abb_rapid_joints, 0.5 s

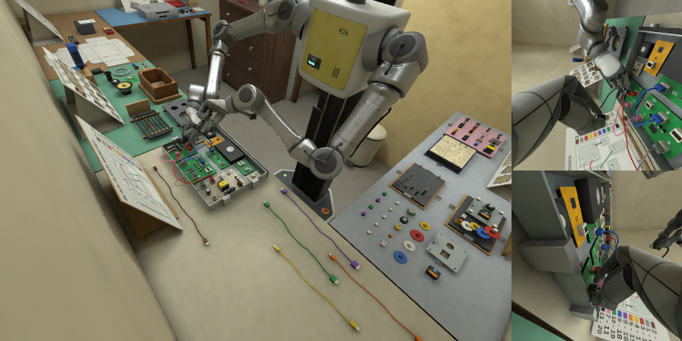R joints 19 66 -59 106 44 -1 -50, 589 -308 36, 75 4 -66, 1 100 8, 10, tips 16 32 134, 17 69 135, 7 48 72, -11 45 65. L joints 43 12 -67 108 5 -61 -13, 567 -173 190, 74 -5 -67, 4 100 -4, 1, tips 16 -37 135, 17 -59 136, 7 -49 67, -11 -47 60. Torso joints 819. Base. Camera 896 491 760, -47 -48 -74, -77 63 7
T_ROB_R: MoveAbsJ [18.5,65.9,-58.9,106.1,44.4,-0.9,-49.7], vmax, fine, tool0;
T_ROB_R: g_MoveTo 9.9;
T_ROB_R: Set_thumb [15.6,32.3,133.7];
T_ROB_R: Set_index [16.7,69.1,135.2];
T_ROB_R: Set_middle [7.0,47.7,71.6];
T_ROB_R: Set_ring [-10.6,45.5,64.9];
T_ROB_L: MoveAbsJ [42.7,12.4,-66.8,108.5,5.3,-60.5,-13.3], vmax, fine, tool0;
T_ROB_L: g_MoveTo 0.9;
T_ROB_L: Set_thumb [16.3,-37.3,134.9];
T_ROB_L: Set_index [17.5,-59.4,136.4];
T_ROB_L: Set_middle [7.0,-49.3,67.4];
T_ROB_L: Set_ring [-10.9,-47.2,60.2];
Set_torso [819.3];
Set_base [0.0,0.0,0.0];

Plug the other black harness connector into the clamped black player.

T_ROB_R: MoveAbsJ [14.6,68.2,-54.2,111.4,42.7,-3.6,-48.2], vmax, fine, tool0;
T_ROB_R: g_MoveTo 14.1;
T_ROB_R: Set_thumb [14.9,28.4,134.4];
T_ROB_R: Set_index [16.5,68.8,135.1];
T_ROB_R: Set_middle [7.0,46.8,78.7];
T_ROB_R: Set_ring [-10.5,43.5,71.2];
T_ROB_L: MoveAbsJ [42.6,12.3,-66.8,108.5,5.1,-60.6,-13.3], vmax, fine, tool0;
T_ROB_L: g_MoveTo 0.0;
T_ROB_L: Set_thumb [19.0,-58.8,127.0];
T_ROB_L: Set_index [21.6,-36.5,126.4];
T_ROB_L: Set_ring [-10.8,-47.2,60.3];
